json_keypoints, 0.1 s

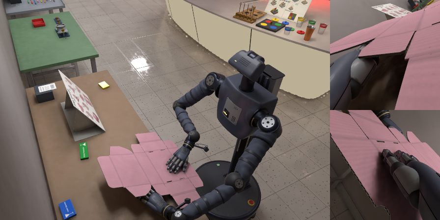R 458 10 745, 50 15 -85, 71 50 50, 35, tips 58 101 77, 27 146 95, 4 156 98, -17 147 95, -40 122 87. L 699 137 783, 21 -57 -80, -27 75 -60, 30, tips 55 -103 75, 27 -143 97, 4 -154 102, -18 -145 97, -39 -121 88. Base. Camera 1040 853 2045, -38 -67 -64, -88 48 3
{"right": {"points": [398.0, -7.9, 847.4, 439.0, -4.0, 731.3, 477.9, 23.4, 759.0], "thumb": [58.0, 100.7, 77.2], "index": [26.6, 145.5, 94.6], "middle": [3.9, 156.1, 98.1], "ring": [-17.3, 147.0, 94.9], "little": [-39.6, 121.6, 87.0]}, "left": {"points": [674.5, 204.8, 878.4, 692.6, 155.4, 767.7, 706.0, 118.0, 797.8], "thumb": [55.2, -103.4, 74.7], "index": [26.8, -142.8, 97.5], "middle": [4.1, -153.5, 102.2], "ring": [-17.9, -144.6, 97.3], "little": [-39.4, -121.1, 87.7]}, "base": [0.0, 0.0, 0.000]}

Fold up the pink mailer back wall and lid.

{"right": {"points": [404.3, -7.3, 846.5, 440.6, -2.6, 730.5, 470.7, 17.6, 747.6], "thumb": [56.0, 103.7, 75.2], "index": [25.7, 142.4, 97.8], "middle": [5.9, 151.1, 104.1], "ring": [-18.3, 144.5, 97.6], "little": [-40.3, 122.5, 85.4]}, "left": {"points": [676.1, 201.5, 906.5, 689.7, 157.3, 793.0, 701.7, 117.3, 821.1], "thumb": [58.2, -103.4, 73.7], "index": [26.9, -143.8, 96.5], "ring": [-17.2, -144.7, 97.9], "little": [-39.9, -123.1, 84.9]}}
